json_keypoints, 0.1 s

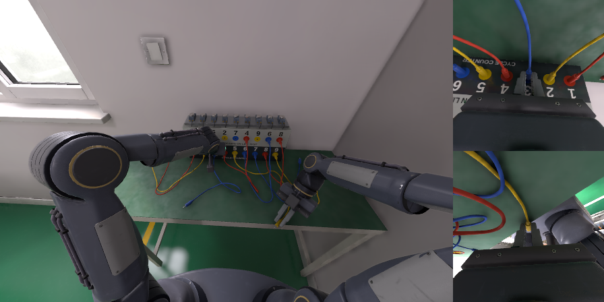R 296 -164 817, -40 41 -82, -72 -70 0, 10. L 580 96 855, 59 0 -80, -1 100 0, 11. Base. Camera 54 5 1335, 75 5 -66, 6 -100 0
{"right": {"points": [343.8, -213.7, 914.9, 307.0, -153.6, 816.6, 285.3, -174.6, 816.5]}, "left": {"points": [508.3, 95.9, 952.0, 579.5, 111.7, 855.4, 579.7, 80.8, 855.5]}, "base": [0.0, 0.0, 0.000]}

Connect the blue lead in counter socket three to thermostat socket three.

{"right": {"points": [345.1, -213.8, 914.5, 304.6, -157.2, 816.2, 290.2, -171.1, 816.2]}, "left": {"points": [508.4, 95.3, 952.8, 579.4, 105.5, 856.0, 579.5, 85.5, 856.1]}, "base": [0.2, 0.0, 0.000]}
